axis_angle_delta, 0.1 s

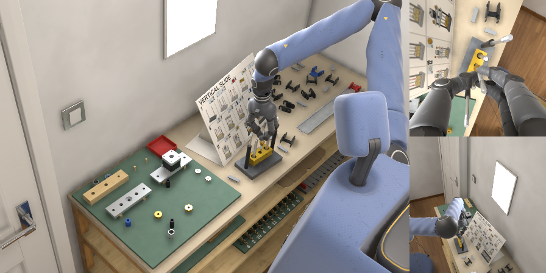R 556 -331 1016, -8 -10 -99, -96 -25 10, 0, tips 0 -9 176, 15 11 178, -15 5 176. Base. Camera -219 916 2334, 47 -56 -68, -73 -69 6

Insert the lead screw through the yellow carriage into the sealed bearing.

position: -0.1 0.1 -0.4; rotation: 0.89 -0.46 0.00 1.0; thumb: 0.0 0.7 -0.3; index: 0.0 -1.0 -0.4; middle: 0.0 -0.1 -0.1
base: 0.0 0.0 0.0
